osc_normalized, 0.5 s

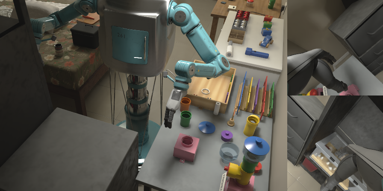R 360 -423 272, 0 0 -100, 100 0 0, 96, tips 15 -12 123, 21 106 124, 4 106 125. L 450 308 250, 0 0 -100, -100 5 0, 78, tips 15 0 124, 21 -93 125, 4 -93 125. Base. Camera 1321 453 1112, -73 -23 -64, -31 95 2

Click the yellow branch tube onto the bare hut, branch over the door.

[0.000, 0.000, 0.000, 0.000, 0.000, 0.000, -1.00, 0.000, 0.000, 0.000, 0.000, 0.000, 0.000, 0.000, 0.000, 0.000, -0.245, 0.715, -0.081, -0.009, 0.002, -0.014, -0.62, 0.000, 0.000, 0.000, 0.000, 0.000, 0.000, 0.000, 0.000, 0.000, 0.000, 0.000, 0.000]
